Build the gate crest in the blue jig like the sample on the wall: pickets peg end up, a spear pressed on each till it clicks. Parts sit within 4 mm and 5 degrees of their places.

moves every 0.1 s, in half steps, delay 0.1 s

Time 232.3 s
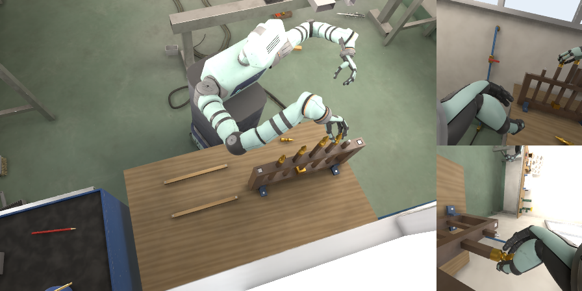C565 R614723359534569437588501548020t511521606i519554604m504554603e521730357 L645754448440550437431508572038t513486604i518435606m504436605e632772552

R450462531500498497500t501493499i499507501m500509502 L442554426496532483500
R422486517499492492500t501496499m500506502 L440550425502532483500i500499500
R399514498499490489500m500501501 L439546424504532483500
R391532483502490489500t501501500 L432540423509532484500e556484419
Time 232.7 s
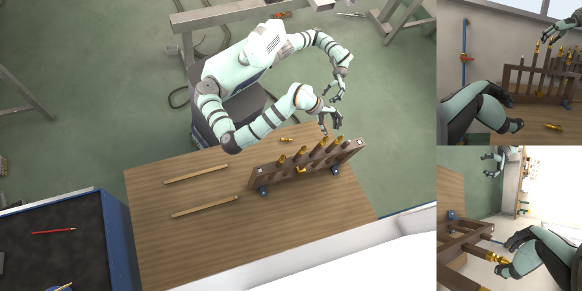C565 R604718365538568437587498550035t512515605i519562605m504563605e513727355 L633767432432555451452517586034t513484604i518437606m504437605e640776541

R394538480503490490500 L428536425512530484500e555482408
R398542478505490491500 L425532428513528482500e552484397
R397542475505492491500 L424528429516528482500e545490380
R397538472504496493500 L422522428517526480500e535498364
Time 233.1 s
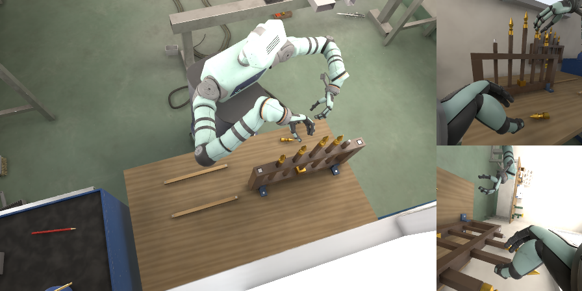C565 R582726361548565441582490556034t512516605i518562605m504562605e488739348 L617777416430566472476515596035t513484604i518437605m504437605e651772521

R396534471505498494500 L424520426518524479500e522504355
R394530470504500495500e376540536 L429522429515522479500
R396526471501502498500e387534545 L439524437513518482500
R396522474499506502500e403538548 L456526459508510488500
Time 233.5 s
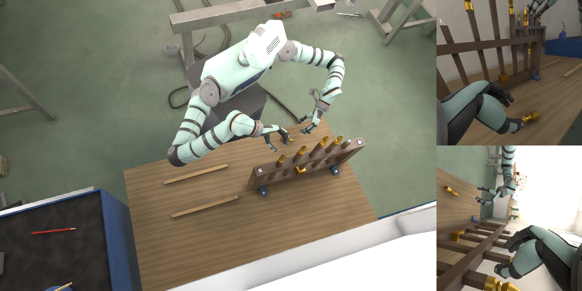C565 R559734355553563444580484557034t513516605i518562605m504562605e460749353 L602783401438578494496504600035t513484604i518437605m504437605e656773492

R395520475499508504500e423548547 L473524479504504493500
R396516479499512507500e439548543 L488512492
R395514481501516511500e449540541 L497502500
R394512485501518517500
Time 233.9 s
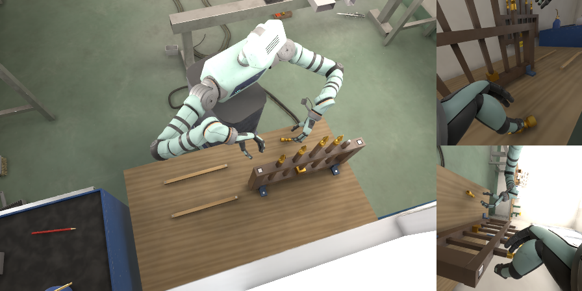C565 R536738349549564440584485553034t513516605i518562605m504562605e443760364 L595788395442582501502500600035t513484604i518437605m504437605e654775481

R394510488499520520500
R400512490500520518500
R412512492501516517500
R431508494501510511500
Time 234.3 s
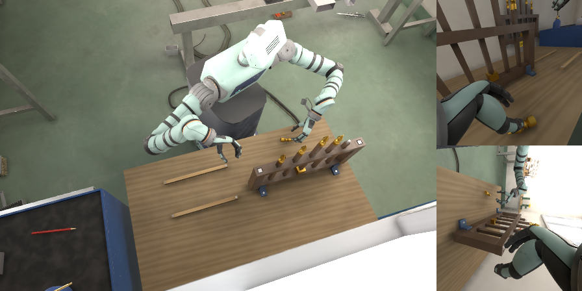C565 R513742346533569435591496541034t513516605i518562605m504562605e433766373 L595788395442582501501500600035t513484604i518437605m504437605e654775481

R453506494500506506500
R476502498
R492498501
hold
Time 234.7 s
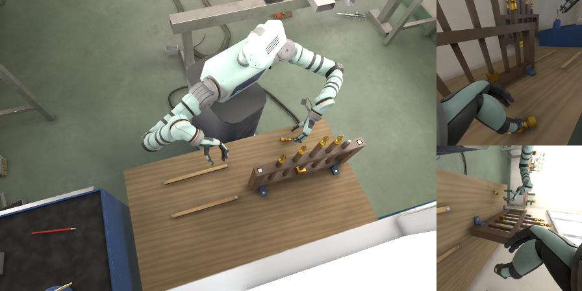C565 R503744345527570434593500537034t513516605i518562605m504562605e430769377 L595788395442582501501500600035t513484604i518437605m504437605e654775481

hold
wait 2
R502498504
R503498505 L502498504
R503496505
